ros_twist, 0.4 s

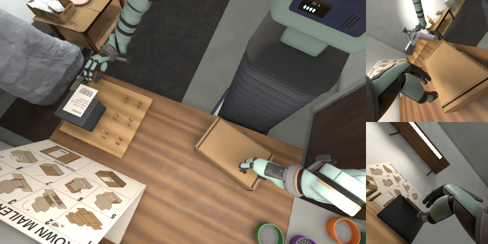R 514 -573 85, 91 19 -38, 37 8 93, 22, tips 13 22 105, 17 57 105, 3 56 105. L 495 65 129, 12 1 -99, -8 100 0, 29, tips 13 -19 104, 18 -60 105, 3 -61 105. Base. Camera 633 -72 662, -27 -20 -94, -56 83 -2

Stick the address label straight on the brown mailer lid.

right_twist: {linear: {x: 0.052, y: 0.013, z: 0.000}, angular: {x: 0.00, y: 0.00, z: -0.02}}
right_gripper: {position: 0.019}
right_thumb: {thumb_x: 0.000, thumb_y: 0.005, thumb_z: 0.000}
right_index: {index_x: 0.000, index_y: 0.000, index_z: 0.000}
right_middle: {middle_x: 0.000, middle_y: 0.000, middle_z: 0.000}
left_twist: {linear: {x: -0.001, y: 0.000, z: 0.000}, angular: {x: 0.00, y: 0.00, z: 0.00}}
left_gripper: {position: 0.029}
left_thumb: {thumb_x: 0.000, thumb_y: 0.000, thumb_z: 0.000}
left_index: {index_x: 0.000, index_y: 0.000, index_z: 0.000}
left_middle: {middle_x: 0.000, middle_y: 0.000, middle_z: 0.000}
cmd_vel: {linear: {x: 0.000, y: 0.000}, angular: {z: 0.000}}
